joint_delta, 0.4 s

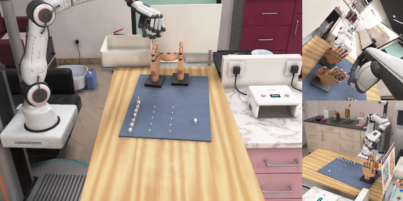R joints -41 9 79 -69 90 29, 591 264 257, 6 -23 -97, 97 -22 11, 0, tips 25 55 154, 27 74 157, 10 64 89, -14 61 79, -31 59 72. Torso joints 336. Base. Camera 714 -1308 823, -8 86 -50, 100 8 -2

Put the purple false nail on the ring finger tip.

R497501508501497511500t500507497i501493496m500500500r500500500l501500500 B500500500
